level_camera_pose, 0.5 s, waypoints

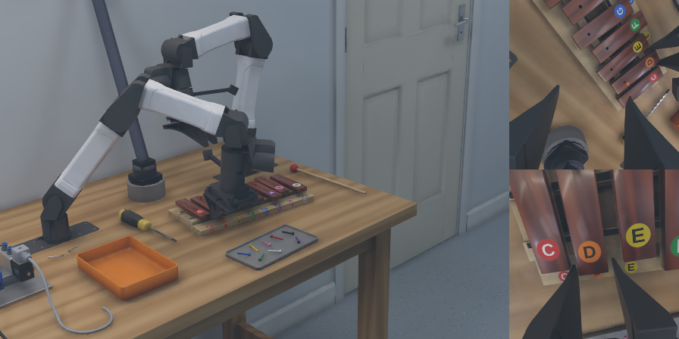R -110 759 1691, -9 99 12, 81 0 59, 39. L -137 636 1868, 19 94 -28, -23 -23 -95, 75. Camera 796, -1 36 93, 100 4 0
R472690673491599512581500559039 L466659717519594472477477405075

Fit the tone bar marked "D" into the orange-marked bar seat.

R472690673491599512581500559035 L466659717519594472477476406049
